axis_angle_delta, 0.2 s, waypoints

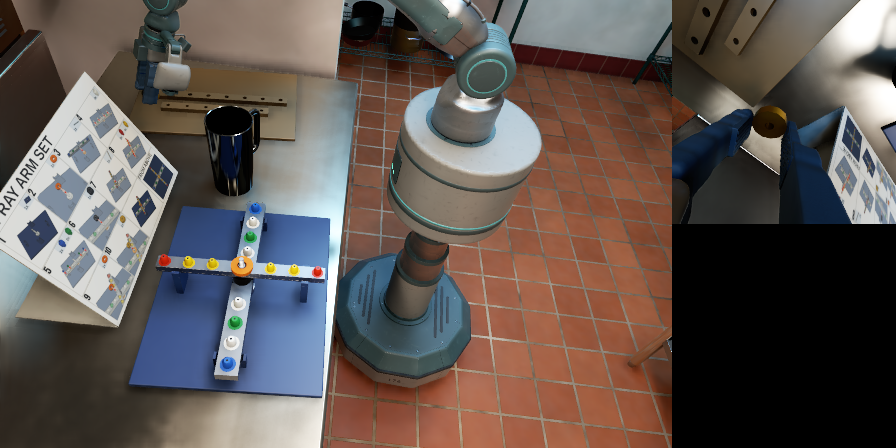R 777 108 1033, 24 20 -95, -63 78 0, 39. Base. Camera 262 1022 1777, 3 -65 -76, -98 -15 10

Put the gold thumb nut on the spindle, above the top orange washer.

position: -3.3 4.3 0.9; rotation: 0.44 0.85 0.27 0.4; gripper: 2.4
base: 0.0 0.0 0.0
